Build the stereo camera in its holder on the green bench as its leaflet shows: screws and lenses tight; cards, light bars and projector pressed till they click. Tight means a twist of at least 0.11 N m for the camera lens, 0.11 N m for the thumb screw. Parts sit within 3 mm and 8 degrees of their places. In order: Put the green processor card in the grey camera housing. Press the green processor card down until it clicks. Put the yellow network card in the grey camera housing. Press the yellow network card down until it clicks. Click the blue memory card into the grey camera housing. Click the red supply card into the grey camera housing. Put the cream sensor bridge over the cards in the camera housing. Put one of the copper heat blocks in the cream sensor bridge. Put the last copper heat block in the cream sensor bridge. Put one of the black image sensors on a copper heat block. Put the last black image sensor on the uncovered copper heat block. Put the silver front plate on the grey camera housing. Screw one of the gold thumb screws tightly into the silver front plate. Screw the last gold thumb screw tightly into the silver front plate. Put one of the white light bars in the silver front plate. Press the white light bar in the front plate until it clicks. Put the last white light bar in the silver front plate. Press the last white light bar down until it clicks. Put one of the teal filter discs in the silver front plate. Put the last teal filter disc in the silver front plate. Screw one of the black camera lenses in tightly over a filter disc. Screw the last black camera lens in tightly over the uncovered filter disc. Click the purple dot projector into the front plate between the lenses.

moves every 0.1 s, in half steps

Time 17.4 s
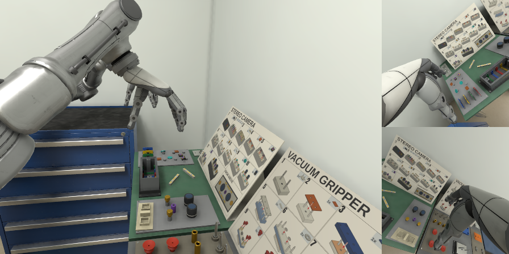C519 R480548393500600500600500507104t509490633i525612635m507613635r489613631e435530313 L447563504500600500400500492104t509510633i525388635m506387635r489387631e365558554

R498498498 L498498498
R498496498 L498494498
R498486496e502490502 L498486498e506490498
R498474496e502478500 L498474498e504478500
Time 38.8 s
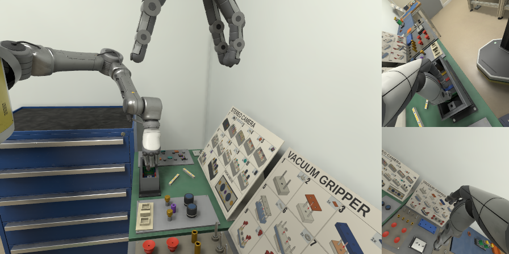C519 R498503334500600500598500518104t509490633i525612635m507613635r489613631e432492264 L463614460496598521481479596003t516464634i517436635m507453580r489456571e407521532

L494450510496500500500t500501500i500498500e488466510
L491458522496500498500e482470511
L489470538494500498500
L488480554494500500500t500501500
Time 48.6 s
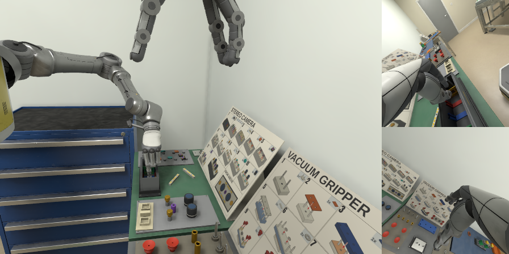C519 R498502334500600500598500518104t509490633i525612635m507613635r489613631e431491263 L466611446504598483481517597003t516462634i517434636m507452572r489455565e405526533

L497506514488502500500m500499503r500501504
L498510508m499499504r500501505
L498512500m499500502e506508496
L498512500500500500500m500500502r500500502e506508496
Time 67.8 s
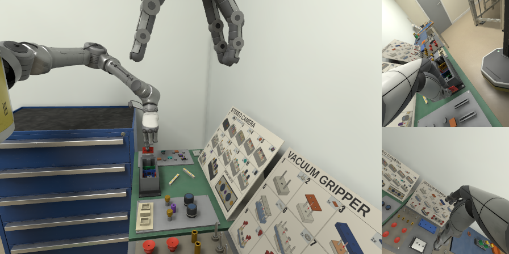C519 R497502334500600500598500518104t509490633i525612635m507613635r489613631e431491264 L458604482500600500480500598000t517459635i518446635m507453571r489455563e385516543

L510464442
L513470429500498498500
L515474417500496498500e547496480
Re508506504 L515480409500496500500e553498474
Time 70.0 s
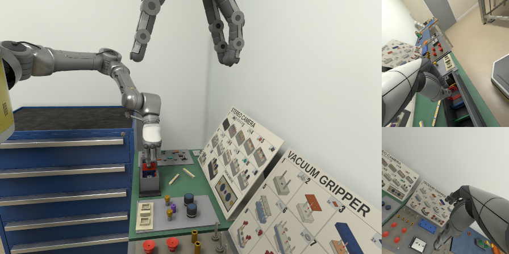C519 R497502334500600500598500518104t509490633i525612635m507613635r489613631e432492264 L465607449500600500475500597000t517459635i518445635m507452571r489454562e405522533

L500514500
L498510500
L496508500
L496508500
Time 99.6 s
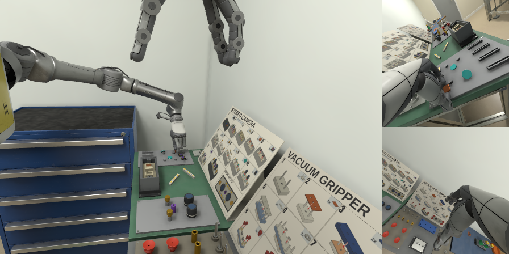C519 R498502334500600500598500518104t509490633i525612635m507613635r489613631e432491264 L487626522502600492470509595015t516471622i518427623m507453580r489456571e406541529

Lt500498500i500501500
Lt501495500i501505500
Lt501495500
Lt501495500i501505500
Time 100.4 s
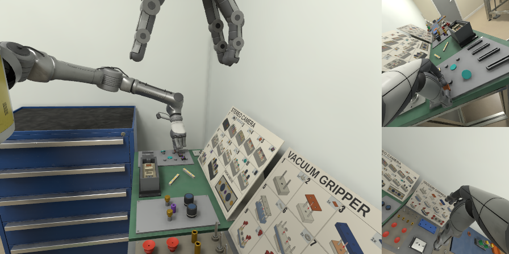C519 R497502334500600500598500518104t509490633i525612635m507613635r489613631e432491264 L487626522502600492470509595004t517464623i518434624m507453580r489456571e406541529

Lt500495498i501505498m500500497r500500498
Lt500496498m500500496r500500497
Lt500494498i501507498r500500497
Lm500500497r500500497
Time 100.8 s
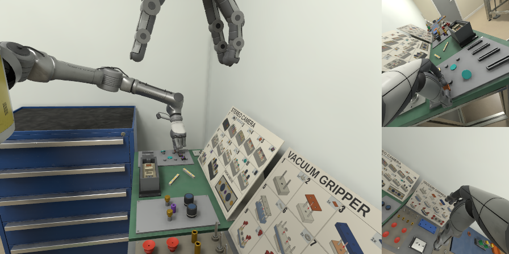C519 R497502334500600500598500518104t509490633i525612635m507613635r489613631e432491264 L487626522502600492470509595004t517464623i518434624m507453576r489456568e406541529

hold
L498496498t500492497i501507497m500500497r500499498
L496484490t501491497i502508496r500499498
L493470478t501491497i502509496m500500497r500499497
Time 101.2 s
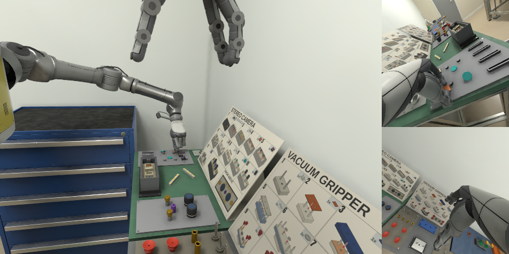C519 R498502334500600500598500518104t509490633i525612635m507613635r489613631e432491264 L487624520502600492470508595004t517464623i519434624m507453573r489455565e405540530

L484462455500502500500t501490496i502510495e483466519
L477460431502504500500t501489496m500499497r500499497
L473462415t501489496i501511495
L473468409502502500500t501489496m500499498r500499498
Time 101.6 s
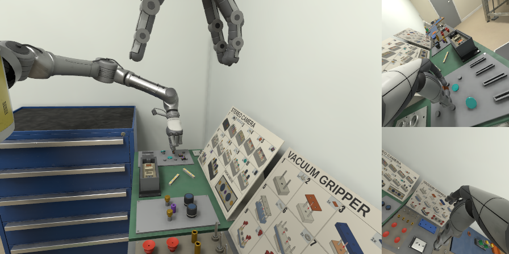C519 R497502334500600500598500518104t509490633i525612635m507613635r489613631e431491263 L482617506502600494472507596004t517464623i518434624m507452570r489454562e399532535

L475470409502502502500t501489496i502511495m500499498e494468508
L475472409502504502500t501489496r500499499e504468502
L473472407502504500500t501489496e506474500
L471470407502504500500t501489496e508476498
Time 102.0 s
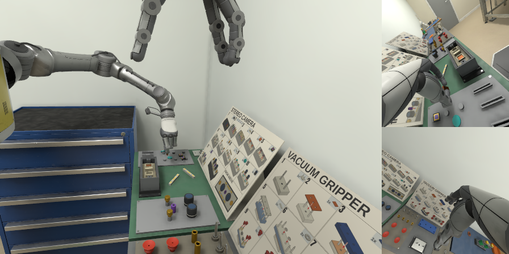C519 R498503334500600500598500518104t509490633i525612635m507613635r489613631e432491264 L477611486501600496474504596004t517463623i519434624m507451568r489453561e398524537

L471470407t501489496e512476496
L473470407502504502500t501489496e520474491
L473474409t501489496e524482487
L473478407502504500500t501489496e529482483
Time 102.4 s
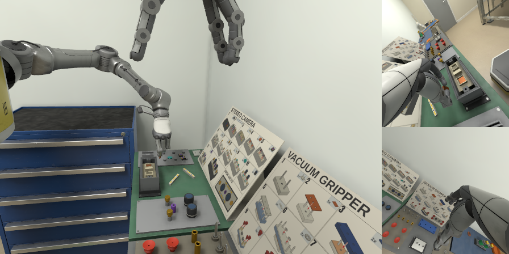C519 R497502334500600500598500518104t509490633i525612635m507613635r489613631e432491264 L472606469500600498476502597004t517463623i519434624m507451568r489453561e401518536

L473486409t501489496e533486481
L475490415502502500500t501489496
L477502427
L480514439500502500500
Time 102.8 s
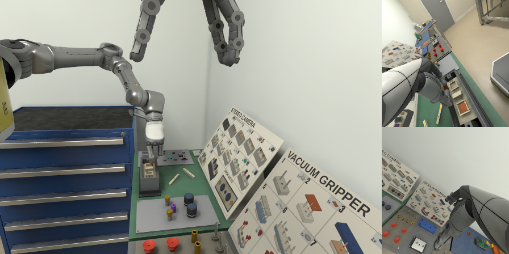C519 R497502334500600500598500518104t509490633i525612635m507613635r489613631e432491264 L467605450500600500478500597004t517463623i519434624m507451568r489453561e408516532

L485528461500502500500
L491534480
L496524494
L498508500
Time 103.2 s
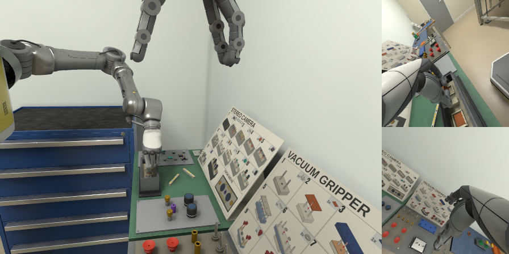C519 R498502334500600500598500518104t509490633i525612635m507613635r489613631e432491264 L466611446500600500478500598004t517463623i519434624m507451568r489453561e411520529

hold
hold
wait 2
L496500500
L492502498
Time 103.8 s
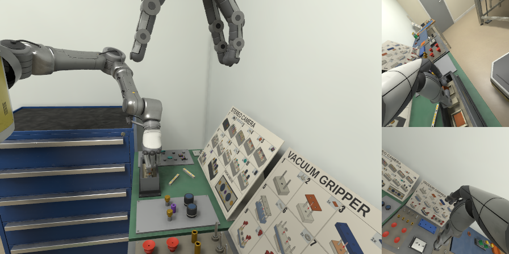C519 R498502334500600500598500518104t509490633i525612635m507613635r489613631e431491264 L466611445500600500478500598004t517463623i519434624m507451568r489453561e411521529

L490502498
L490502498
L492504500
L492504500
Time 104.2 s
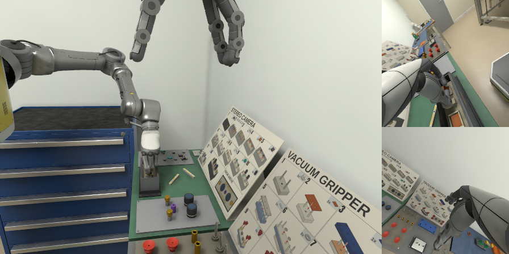C519 R497502334500600500598500518104t509490633i525612635m507613635r489613631e431491264 L464612445500600500478500598004t517463623i519434624m507451568r489453561e410521530

hold
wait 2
L498500500
hold
L500502500
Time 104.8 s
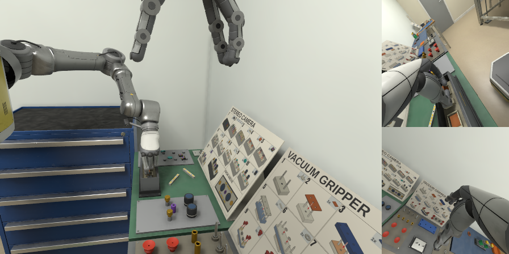C519 R498502334500600500598500518104t509490633i525612635m507613635r489613631e432491264 L464612445500600500478500598004t517463623i519434624m507451568r489453561e410522530

L504502502
L506502502
L504502502
L502502502
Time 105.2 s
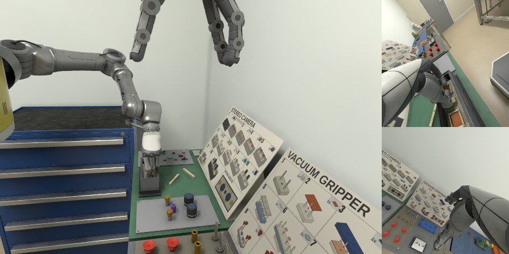C519 R497502334500600500598500518104t509490633i525612635m507613635r489613631e432491264 L465613445500600500478500598004t517463623i519434624m507451568r489453561e411522529

L502502500
hold
L496500500
hold
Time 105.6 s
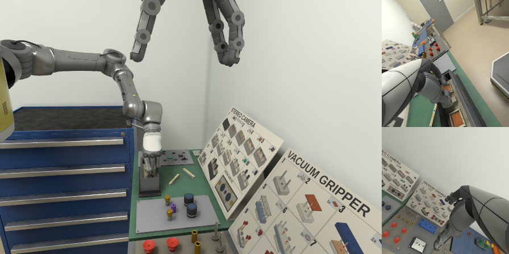C519 R498502334500600500598500518104t509490633i525612635m507613635r489613631e432491264 L466613445500600500478500598004t517463623i519434624m507451568r489453561e411522529

hold
hold
hold
hold
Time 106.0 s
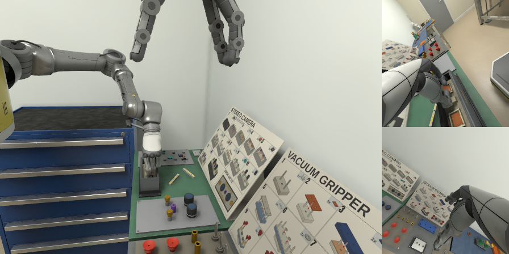C519 R497502334500600500598500518104t509490633i525612635m507613635r489613631e431491264 L466613445500600500478500598004t517463623i519434624m507451568r489453561e411522529

L496502500
hold
hold
L494500500
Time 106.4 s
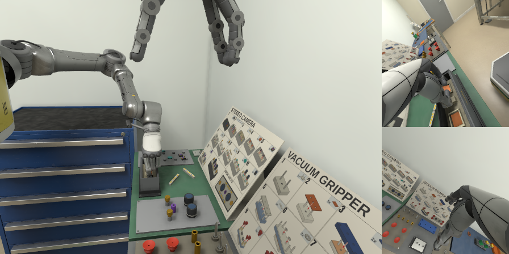C519 R497502334500600500598500518104t509490633i525612635m507613635r489613631e432491264 L465613445500600500478500598004t517464623i519434624m507451568r489453561e411523529

hold
L494500500
L494500500
hold
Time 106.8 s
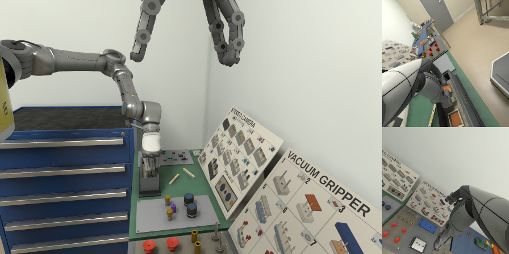C519 R498502334500600500598500518104t509490633i525612635m507613635r489613631e432491264 L465613445500600500478500598004t517464623i519434624m507451568r489453561e411522529

hold
hold
Lt501494498i501506497
Lt500501500i500501500
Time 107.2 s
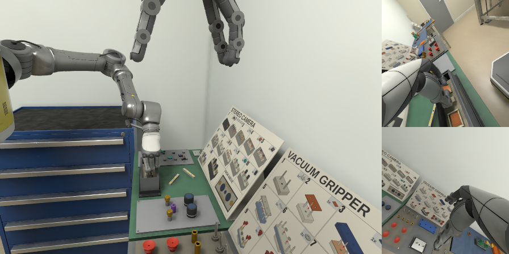C519 R498502334500600500598500518104t509490633i525612635m507613635r489613631e431491264 L465613445500600500478500598004t517464623i519434624m507451568r489453561e410522529

Li500499500
Lt500501500
Lt500502500i500498500
Li500497500
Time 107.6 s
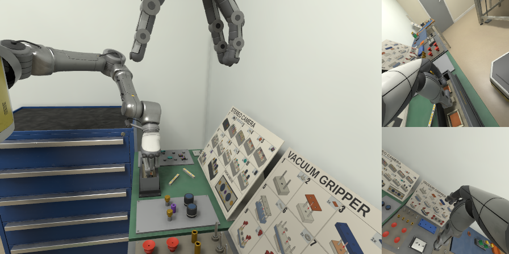C519 R497502334500600500598500518104t509490633i525612635m507613635r489613631e431491264 L465614445500600500478500598005t517464622i519434624m507451568r489453561e410523529

Lt499506500i499494500
Lt499507500i499494500
Lt499506500i499494500
Lt499505501i499495501
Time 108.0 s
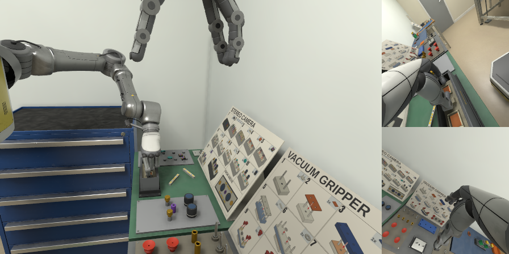C519 R497502334500600500598500518104t509490633i525612635m507613635r489613631e432491264 L465613445500600500478500598013t516469622i518429623m507451568r489453561e410522529

hold
hold
L500486504i500496502
L502472508500500498500
L509468522500500494500t500501500i500501500m500501502r500501502
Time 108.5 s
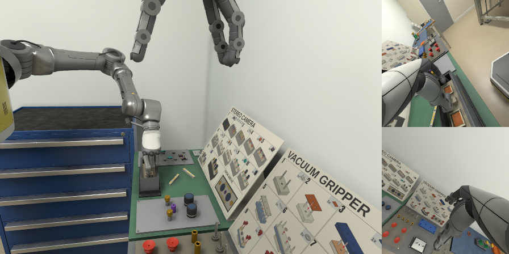C519 R498503334500600500598500518104t509490633i525612635m507613635r489613631e432491264 L465611446500600500478500598018t516472623i518425625m507451568r489453561e410521530

L516474541502500490500i500501499m500501506r500502505e481478515
L522486563501500486500i500502499m500502508r500503507e475480519
L529496577501498482500m500501508r500502507
L535506587503498478500m499500506r500501505
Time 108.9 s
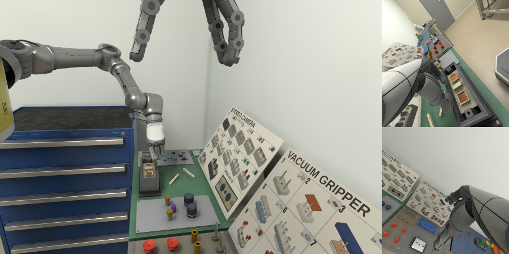C519 R497502334500600500598500518104t509490633i525612635m507613635r489613631e432491264 L471607458510599501478501598015t516472623i518427624m507453576r489456568e404517534

L537512591503498476500t500499500r500500503
L537514593503498476500
L535516591503498474500m500500501r500500501
L535516591503498474500
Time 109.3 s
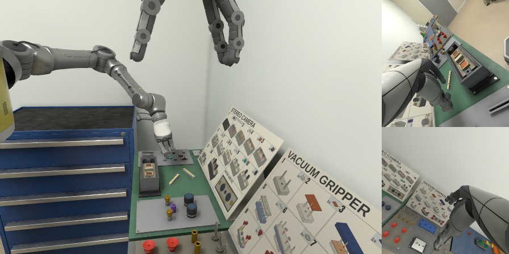C519 R498502334500600500598500518104t509490633i525612635m507613635r489613631e432491264 L480611477528596503477504597015t516471623i518427624m506453580r489456571e395520539

L537518591503498476500
L537520587503498478500e486532505
L535522579503498482500
L530522557503498486500
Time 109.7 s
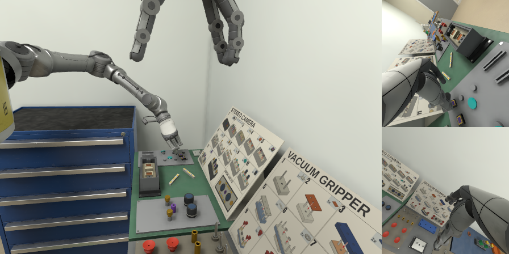C519 R497502334500600500598500518104t509490633i525612635m507613635r489613631e432491264 L488614494541591505477506597015t516471623i518427624m507453580r489457571e391526540

L523524533502500492500
L513516516502500496500
hold
hold
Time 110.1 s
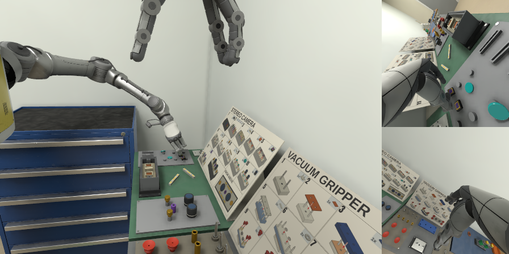C519 R498502334500600500598500518104t509490633i525612635m507613635r489613631e432491264 L492618501546589505477506597015t516471623i518427624m507453580r489457571e391531540

L498498498
hold
hold
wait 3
L498496498
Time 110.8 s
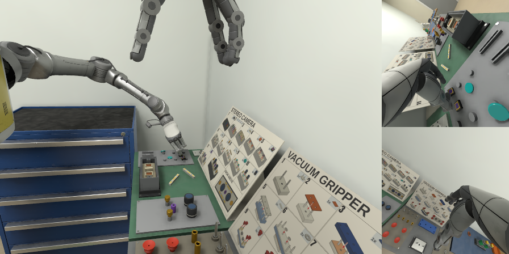C519 R497502334500600500598500518104t509490633i525612635m507613635r489613631e432491264 L492619501546589506477506597015t516471623i518427624m507453580r489457571e391531540

hold
hold
hold
L506510498506498502500
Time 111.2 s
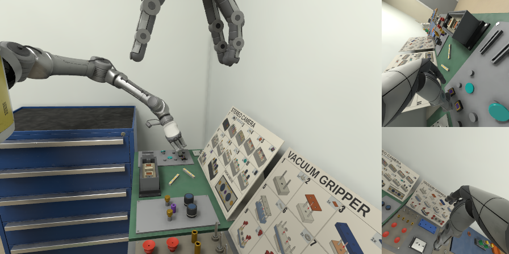C519 R497502334500600500598500518104t509490633i525612635m507613635r489613631e432491264 L492619501545589506476505597015t516471623i518427624m507453580r489457571e391531540

L514524497512498504500
L514526499510500504500
L510520502
L502512502
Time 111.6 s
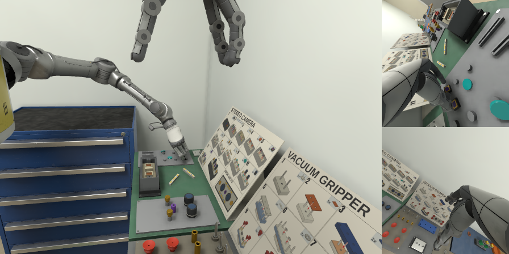C519 R498503334500600500598500518104t509490633i525612635m507613635r489613631e432491264 L496624501544589511476499597015t516471623i518427624m507453580r489457571e396533537

hold
hold
L498496498t501497500i500502500
Lt501494500i500505500
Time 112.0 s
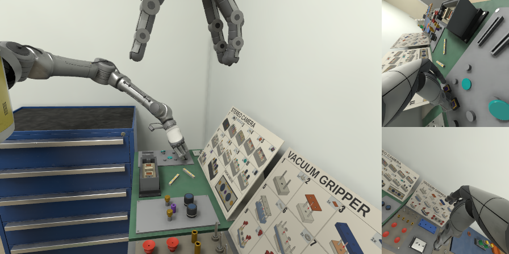C519 R497502334500600500598500518104t509490633i525612635m507613635r489613631e431491264 L495624501544589511476499597013t516470623i518428624m507453580r489457571e396533537

Li500505500
Lt501494500i500505500
Lt501494500i501505500
Lt501494500i501505500
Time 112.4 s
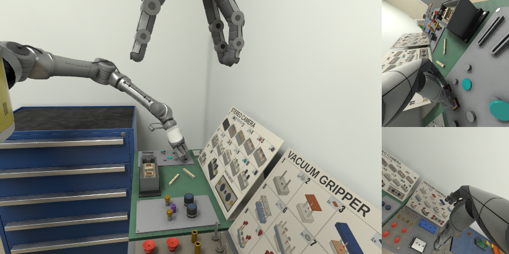C519 R497502334500600500598500518104t509490633i525612635m507613635r489613631e432491264 L495624501544589511476499597003t517463623i518433624m507453580r489457571e396533537

Lt500497500i500503500
Lt500496498i500505498
Lt501492496i501508495m500500497r500500497
Lt501489495i502511494
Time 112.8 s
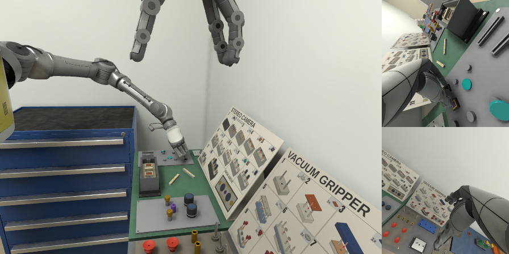C519 R498502334500600500598500518104t509490633i525612635m507613635r489613631e432491264 L495624501544589511476499597003t517463623i518433624m507453578r489456569e396533537

Lt501489496m500500496r500500497
Lt501489496m500500497r500500497
Lt501489496m500500497r500500497
Lt501489496m500500497r500500497
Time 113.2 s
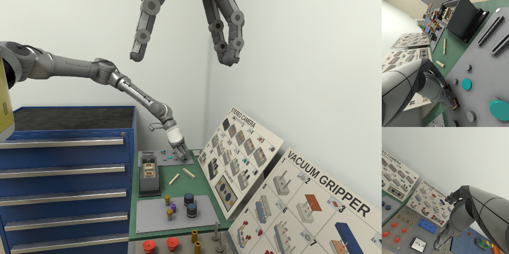C519 R497502334500600500598500518104t509490633i525612635m507613635r489613631e432491264 L495624501544589511476499597003t517463623i518433624m507453574r489456566e396533537

Lt501489496m500500497r500499497
L498496498
L496482496t501489496m500500497r500499497
L492466492500500504500e504472502
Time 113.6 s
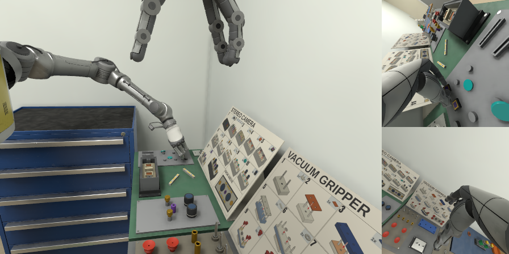C519 R498502334500600500598500518104t509490633i525612635m507613635r489613631e432491264 L495622500543589511476499597003t517463623i518433624m507453570r489455562e396532537

L481458481498500508500t501489496m500499497r500499498
L471458467496500512500
L460462451497500516500
L452464442495502520500
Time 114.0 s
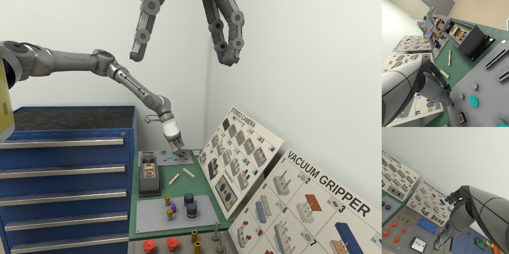C519 R497502334500600500598500518104t509490633i525612635m507613635r489613631e432491264 L490615494536593510476499597004t517463623i518433624m507452568r489454561e395523538

L448466436493502522500
L446468434493502524500e512470496
L443472432493502526500t501489495m500499499r500499499
L441474430493502526500t501489495
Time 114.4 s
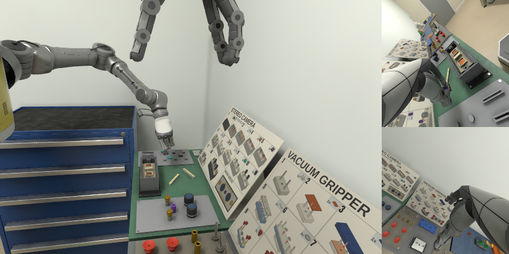C519 R497502334500600500598500518104t509490633i525612635m507613635r489613631e432491264 L476608478518598505477499597004t517463623i518433624m507451568r489454560e396516538

L441480430493502524500t501489496
L446484434495500522500
L452494444495500518500
L462504455497502514500t501489496e520498489
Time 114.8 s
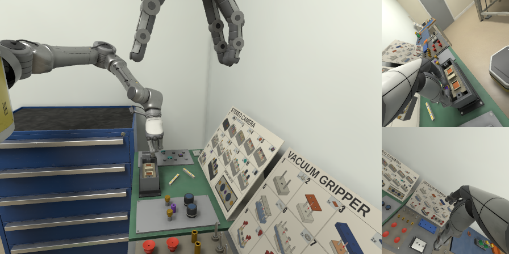C519 R497502334500600500598500518104t509490633i525612635m507613635r489613631e432491264 L465606465504600501478499597004t517463623i518433624m507451567r489453560e398514537

L473518471496502510500t501489496
L485524483t501489496
L492518492498500502500t501489496
L496508498t501489496
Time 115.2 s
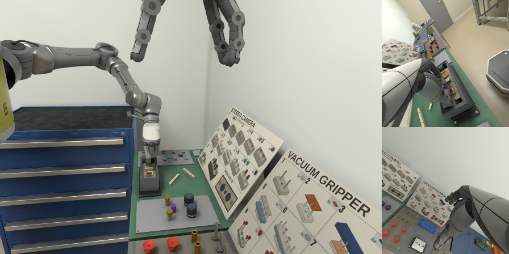C519 R498502334500600500598500518104t509490633i525612635m507613635r489613631e432491264 L462610462500600500479500598004t517463623i518433624m507451567r489453560e401516536

Lt501489496
Lt501489496
Lt501489495
Lt501489495
Lt501489496
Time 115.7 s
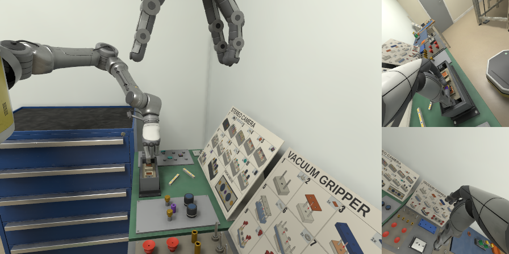C519 R497502334500600500598500518104t509490633i525612635m507613635r489613631e432491264 L462610462500600500478500598004t517463623i518433624m507451567r489453560e401516536

Lt501489496
Lt501489496
Lt501489496
L498500500t501489496
L500504502t501489496
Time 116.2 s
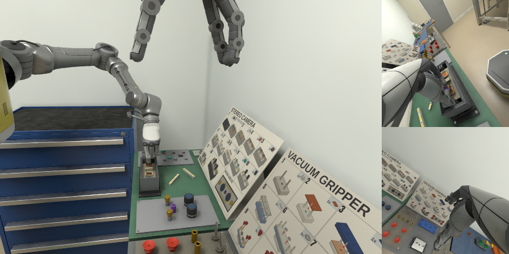C519 R497502334500600500598500518104t509490633i525612635m507613635r489613631e432491264 L462610462500600500478500598004t517463623i518433624m507451567r489453560e401516536

L500506502t501489496
L500506500t501489496
L498506500t501489496
L498504500t501489496
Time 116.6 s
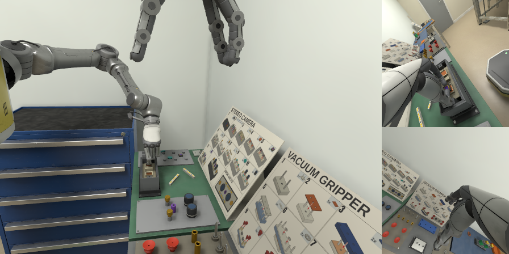C519 R498502334500600500598500518104t509490633i525612635m507613635r489613631e432491264 L463612462500600500478500598004t517463623i518433624m507451567r489453560e401517536

L498504500t501489496
Lt501489496
Lt501489496
Lt501489496
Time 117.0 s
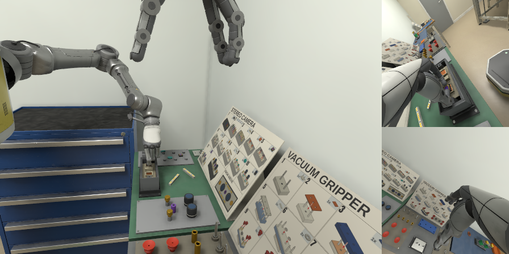C519 R498502334500600500598500518104t509490633i525612635m507613635r489613631e432491264 L463612462500600500478500598004t517463623i518433624m507451567r489453560e401518536

L494500498t501489496
L492500498t501489496
L494502498t501489496
L496504500t501489496
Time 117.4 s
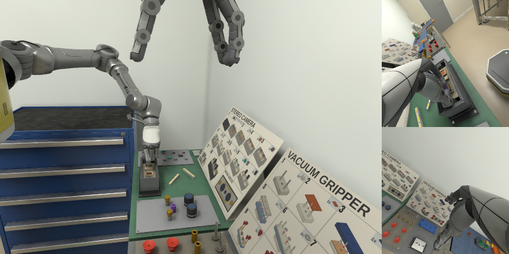C519 R498502334500600500598500518104t509490633i525612635m507613635r489613631e432491264 L462613462500600500478500598004t517463623i518433624m507451567r489453560e401518536

L496504500t501489496
Lt501489496
Lt501489496
Lt501489496
Lt501489496
Lt500494498i501506498
Lt500500501i500501500
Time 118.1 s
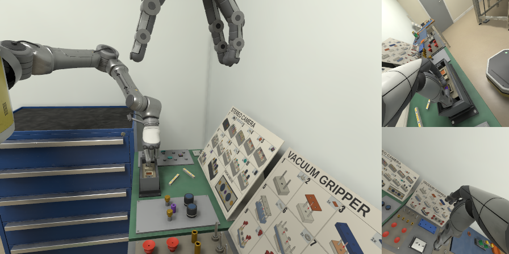C519 R498502334500600500598500518104t509490633i525612635m507613635r489613631e432491264 L462613462500600500478500598004t517463623i518433624m507451567r489453560e401518536

Lt500501500i500499500
hold
Lt500502500i500498500
Lt500503500i500498500
